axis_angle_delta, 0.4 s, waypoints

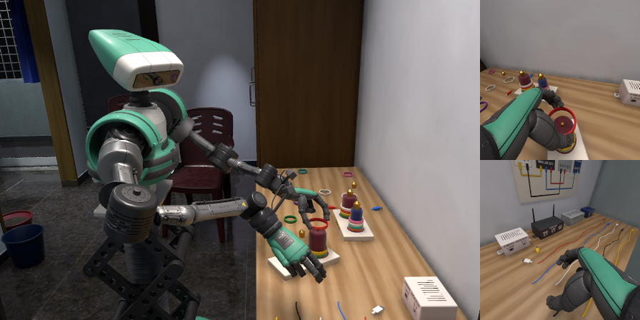R 517 -323 143, 44 24 -87, 48 -88 0, 65, tips 14 7 124, 24 86 126, 7 87 125, -10 40 66, -21 39 59. L 574 -66 139, 37 -39 -84, -80 -60 -7, 59, tips 17 -9 125, 24 -81 125, 6 -86 126, -10 -42 59, -21 -40 54. Base. Camera 394 -1178 742, -5 94 -33, 100 4 -4

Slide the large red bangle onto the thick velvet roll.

right position: 0.0 0.0 0.0; gripper: 6.5; thumb: 0.0 0.0 0.1; index: 0.0 0.0 0.0; middle: 0.0 0.0 0.0; ring: 0.0 0.0 -0.1; little: 0.0 0.0 0.0
left position: 0.1 -0.1 -0.6; rotation: -0.78 -0.32 0.53 0.1; gripper: 4.2; thumb: 0.0 -1.2 -0.1; index: 0.0 0.4 0.0; middle: 0.0 0.9 -0.1; ring: 0.0 -0.1 -0.3; little: 0.0 0.0 -0.1
base: 0.0 0.0 0.0
